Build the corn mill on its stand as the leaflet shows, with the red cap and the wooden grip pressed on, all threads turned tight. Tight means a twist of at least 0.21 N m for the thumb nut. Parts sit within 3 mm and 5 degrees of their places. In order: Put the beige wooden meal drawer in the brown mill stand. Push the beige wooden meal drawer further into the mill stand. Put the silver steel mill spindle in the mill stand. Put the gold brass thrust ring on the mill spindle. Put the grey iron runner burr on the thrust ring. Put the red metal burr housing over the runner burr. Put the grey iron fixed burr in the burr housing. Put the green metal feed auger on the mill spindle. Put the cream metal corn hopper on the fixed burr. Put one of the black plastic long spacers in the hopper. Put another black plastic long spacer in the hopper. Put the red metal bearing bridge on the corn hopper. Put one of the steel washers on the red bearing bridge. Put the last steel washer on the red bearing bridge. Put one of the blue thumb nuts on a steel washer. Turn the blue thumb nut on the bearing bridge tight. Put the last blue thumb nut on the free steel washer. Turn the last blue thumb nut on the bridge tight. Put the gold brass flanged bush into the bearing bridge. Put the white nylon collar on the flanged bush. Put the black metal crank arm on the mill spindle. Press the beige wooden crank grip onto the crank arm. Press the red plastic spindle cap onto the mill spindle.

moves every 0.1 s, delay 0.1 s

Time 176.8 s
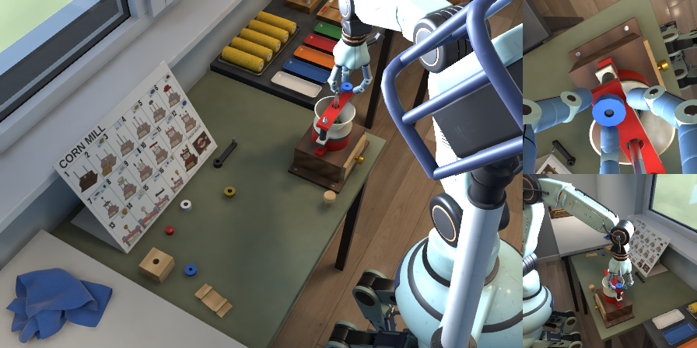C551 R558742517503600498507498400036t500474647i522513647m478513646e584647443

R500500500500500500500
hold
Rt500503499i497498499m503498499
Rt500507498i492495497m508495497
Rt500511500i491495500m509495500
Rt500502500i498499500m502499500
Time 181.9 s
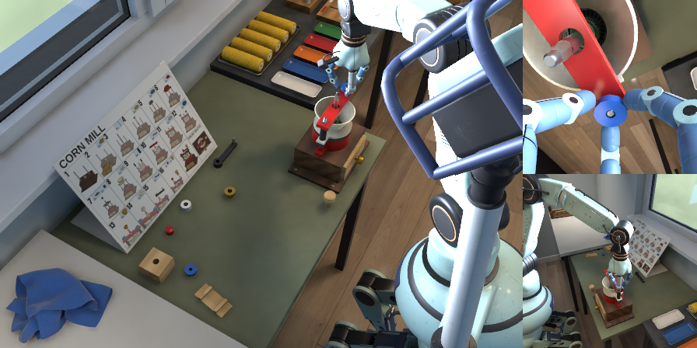C551 R558742517503600499484501599030t500477645i520511645m481512645e584646443

R500500500498442500500t500499501
R500500500499441500500t500498501i501501501m498501501
R500500500499442500500
R500500500499441500500i501501500
R500500500498442500500
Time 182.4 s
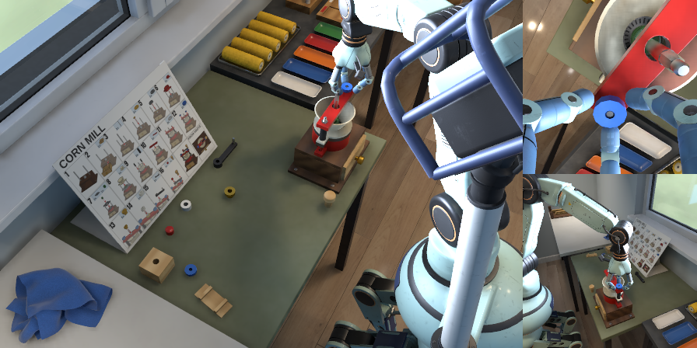C551 R558742517502600499408503539034t500475646i522512646m479513646e584646443

R500500500498442500500m499500500
R500500500499442501500
R500500500499442501500
R500500500499441500500
R500500500499441500500
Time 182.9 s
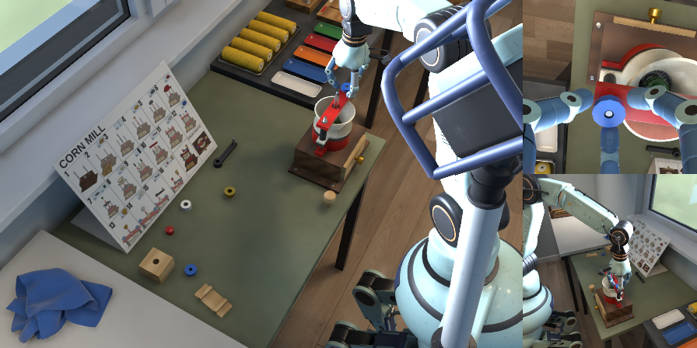C551 R558742517502600499431501428035t500475646i522513646m478513646e584646443

R500500500498442500500t500499500
R500500500499455500500
R500500500500478500500
hold
hold
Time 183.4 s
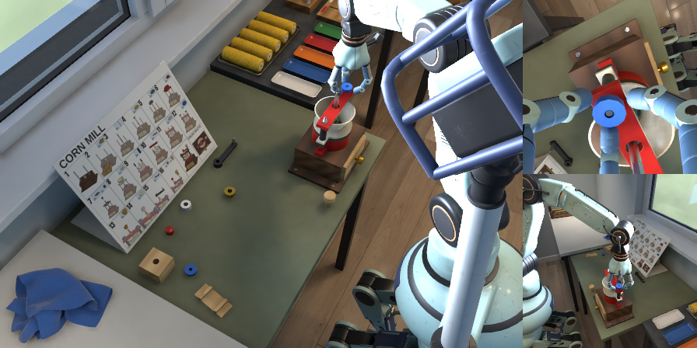C551 R558742517503600499509498400036t500474646i523513646m477513646e584647443

hold
Rt500503499i495497498m504498498
Rt500502500i498499500m502499500
Rt500503499i495497498m505497498
Rt500508497i490494496m510494496
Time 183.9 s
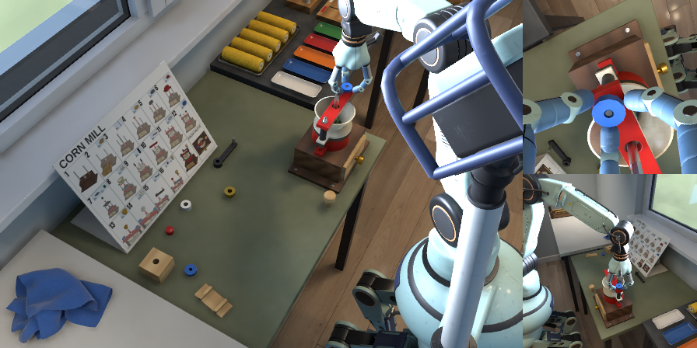C551 R558742517503600499510498401031t500476646i520511646m480512645e584647443

Rt500501500i499499500m501500500
Rt500504499i495497498m505497498
Rt500508497i489494495m510494495
R500500500500504500500t500510496i487493494m513493494
R500500500500525500500t500511496i487493494m513493494
R500500500501546500500t500510496
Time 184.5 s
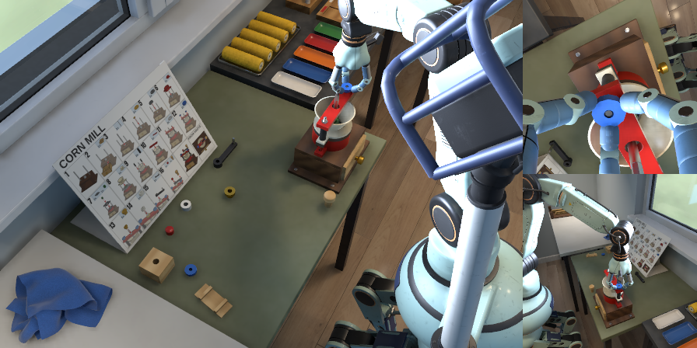C551 R558742517503600499508499400024t500479645i517509645m483510644e584647443

R500499500502557500500m512492494
R500499500502558500500
R500500500501558499500i486495494
R500500500501559499500
R500500500502559500500
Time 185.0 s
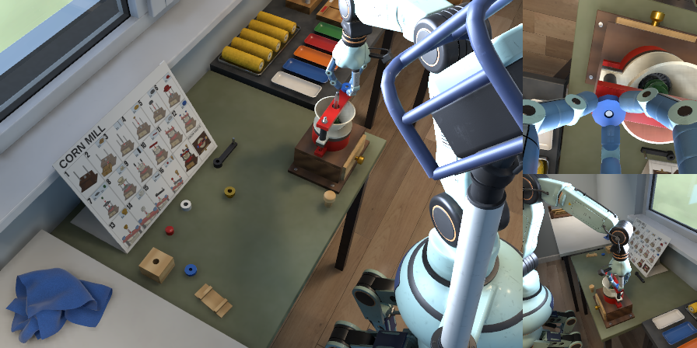C551 R558742517503600499420502440023t500479645i517508645m483510645e584647443

R500500500502558500500
R500500500501559500500
R500500500501558499500
R501500500501558499500
R501500500502558500500
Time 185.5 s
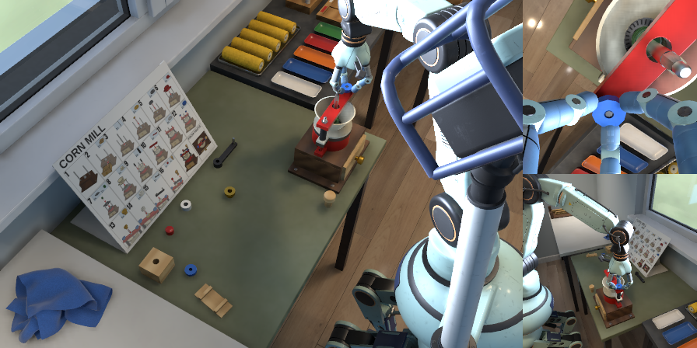C551 R558742517503600499411503546023t500479645i516509645m483510645e584647443

R501500500502558500500i486495494m512490494
R501500500501558499500
R501500500501558499500
R501500499502559499500
R501500499502558500500
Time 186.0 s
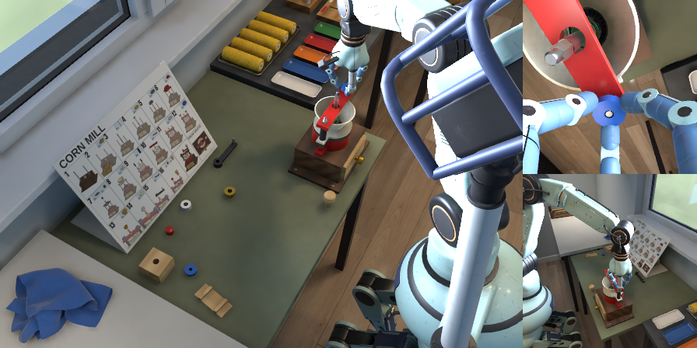C551 R558742517504600499491501600023t500479645i516509645m483510645e584647443

R501500499501558500500
R501500499501560500500
R500500499501559499500
R500500499502559499500
R500500499502558500500
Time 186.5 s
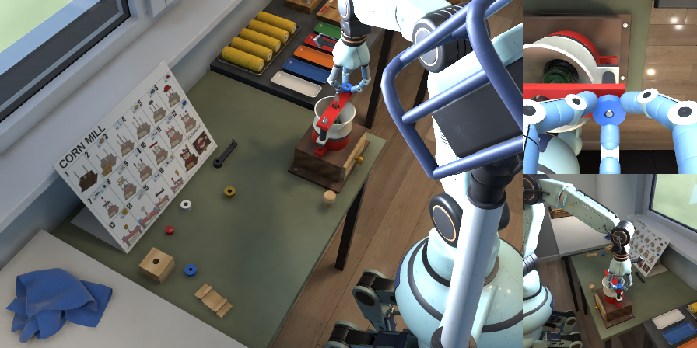C551 R558742517504600498591497542023t500480645i516509645m483510645e584647443

R500500499501558500500
R500500499501558500500t500506498i489497495m510493495
R500500499501558499500t500502499i496499498m503498498
R500500499501554499500t500499500i501500500m499501500
R499500499501534500500t500498500i502501500m498501500
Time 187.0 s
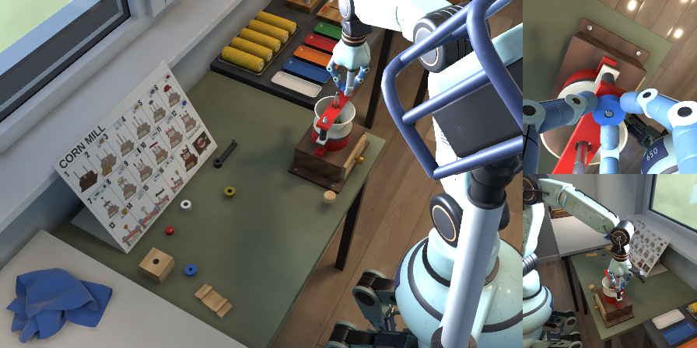C551 R559742517503600498578496437024t500479645i517509645m483510645e584647443

R499500500501508500500
R500500500500477500500
R500500500499453500500
R500500500498443500500t500501500
R500500500498443500500
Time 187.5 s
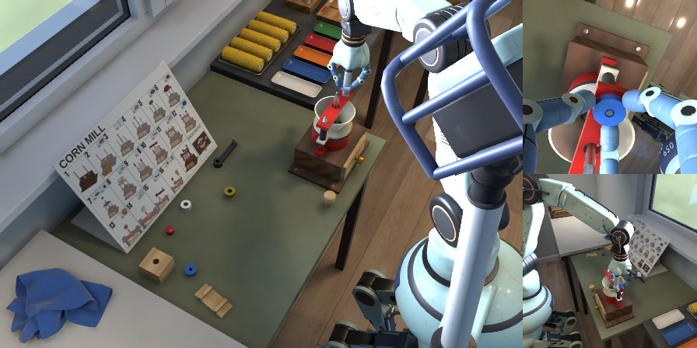C551 R558742517503600499575497434029t500477645i519510645m481511645e584647443

R500500500498441501500
R500500500498441501500
R500500500499441500500
R500500500499442500500
R500500500498442501500
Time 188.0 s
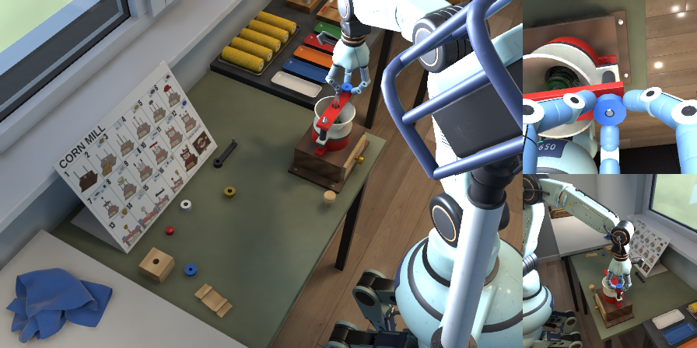C551 R558742517504600499587497548028t500478645i519511645m481511645e584647443

R500500500498441501500
R500500500498442500500
R500500500498442500500
R500500500498441501500
R500500500499442501500
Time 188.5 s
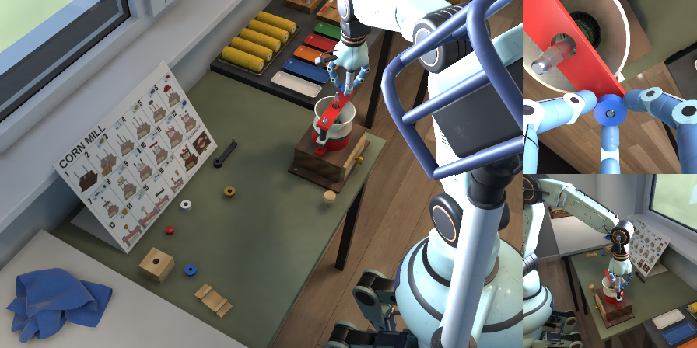C551 R558742517504600499495501600028t500478645i519511645m481511645e584647443

R500500500499442500500
R500500500498441500500
R500500500498441500500
R500500500498441500500
R500500500499441501500
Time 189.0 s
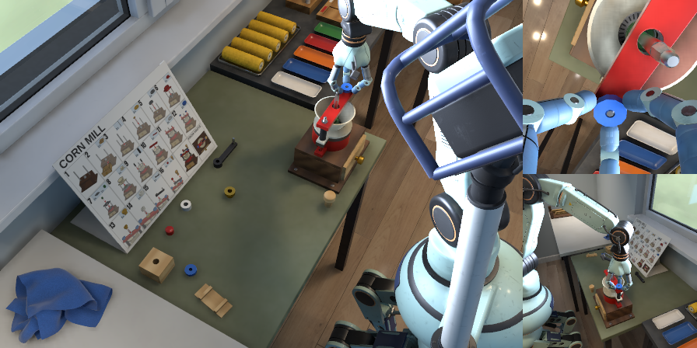C551 R558742517503600499409503541029t500478645i519511645m480511646e584647443

R500500500499441501500
R500500500499442500500
R500500500498441500500
R500500500498441500500
R500500500499442500500
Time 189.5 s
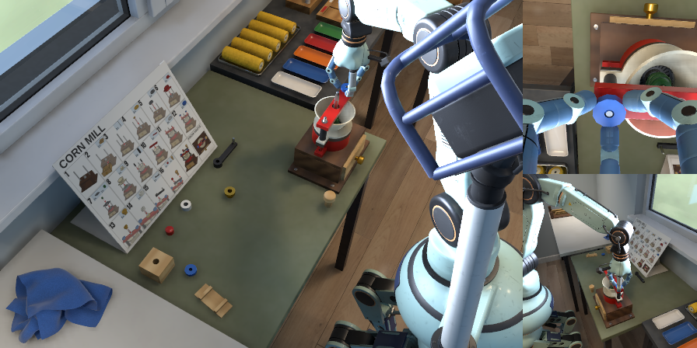C551 R558742517503600499417502444028t500478645i519511645m480511646e584647443

R500500500499441500500
R500500500498446501500
R500500500499467501500
R500500500500488500500
hold
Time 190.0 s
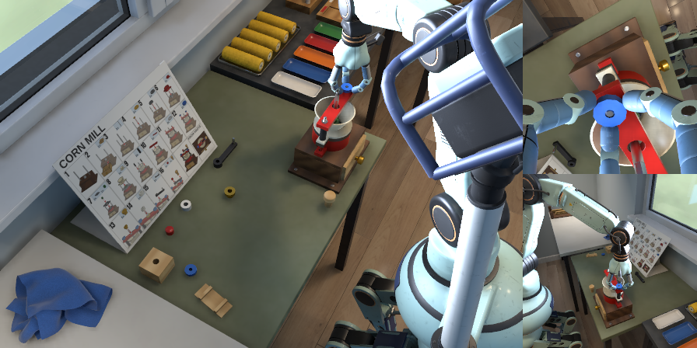C551 R558742517502600498509498400028t500478645i519511645m480511646e584647443

hold
Rt500498501i502501501m499501501
hold
Rt500503501i498499501m502499501
Rm503498501
Rt500505500i496498500m504498500
Rt500499500i496498500m502499500
